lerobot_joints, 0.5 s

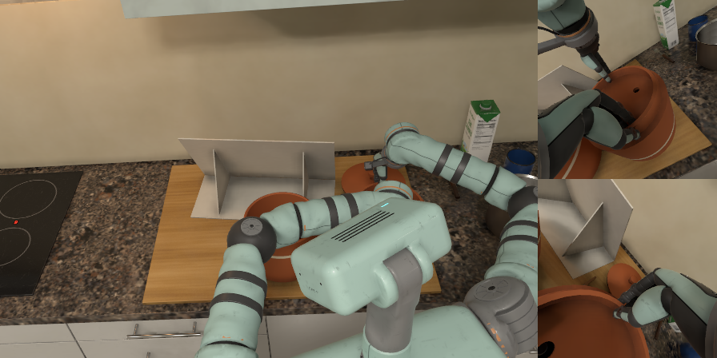R joints 62 65 -44 97 92 -99 85, 552 -295 213, -9 6 -99, 97 -21 -11, 3, tips 14 30 105, 19 45 106, 4 46 102. L joints 103 0 -75 75 88 -86 120, 395 -258 214, -12 -23 -97, -98 20 7, 3, tips 12 -31 104, 18 -46 105, 2 -47 105. Torso joints 343. Base. Camera -326 230 1127, 73 -20 -66, -32 -95 -7
{"right_j1.pos": 62.2, "right_j2.pos": 64.8, "right_j3.pos": -44.4, "right_j4.pos": 97.2, "right_j5.pos": 91.6, "right_j6.pos": -99.4, "right_j7.pos": 85.2, "right_grip.pos": 3, "right_thumb_x.pos": 13.9, "right_thumb_y.pos": 30.1, "right_thumb_z.pos": 104.6, "right_index_x.pos": 18.6, "right_index_y.pos": 44.9, "right_index_z.pos": 106.3, "right_middle_x.pos": 4.1, "right_middle_y.pos": 46.0, "right_middle_z.pos": 102.3, "left_j1.pos": 103.2, "left_j2.pos": 0.4, "left_j3.pos": -75.3, "left_j4.pos": 75.3, "left_j5.pos": 87.9, "left_j6.pos": -85.5, "left_j7.pos": 119.7, "left_grip.pos": 3, "left_thumb_x.pos": 12.1, "left_thumb_y.pos": -31.3, "left_thumb_z.pos": 103.7, "left_index_x.pos": 17.9, "left_index_y.pos": -46.3, "left_index_z.pos": 105.2, "left_middle_x.pos": 2.5, "left_middle_y.pos": -47.0, "left_middle_z.pos": 105.3, "t1.pos": 342.6, "forward.pos": 0.0, "left.pos": 0.0, "turn_left.pos": 0.0}

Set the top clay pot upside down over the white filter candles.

{"right_j1.pos": 59.6, "right_j2.pos": 64.0, "right_j3.pos": -45.3, "right_j4.pos": 97.4, "right_j5.pos": 87.8, "right_j6.pos": -96.0, "right_j7.pos": 84.5, "right_grip.pos": 0, "right_thumb_x.pos": 20.7, "right_thumb_y.pos": 69.9, "right_thumb_z.pos": 79.2, "right_index_x.pos": 15.0, "right_index_y.pos": 21.1, "right_index_z.pos": 93.7, "right_middle_x.pos": 3.6, "right_middle_y.pos": 41.0, "right_middle_z.pos": 100.0, "left_j1.pos": 100.6, "left_j2.pos": -0.3, "left_j3.pos": -77.4, "left_j4.pos": 75.8, "left_j5.pos": 84.4, "left_j6.pos": -83.5, "left_j7.pos": 120.6, "left_grip.pos": 0, "left_thumb_x.pos": 18.1, "left_thumb_y.pos": -65.2, "left_thumb_z.pos": 82.9, "left_index_x.pos": 15.8, "left_index_y.pos": -22.1, "left_index_z.pos": 91.4, "left_middle_x.pos": 4.4, "left_middle_y.pos": -32.8, "left_middle_z.pos": 97.2, "t1.pos": 343.0, "forward.pos": 0.1, "left.pos": 0.2, "turn_left.pos": 0.0}
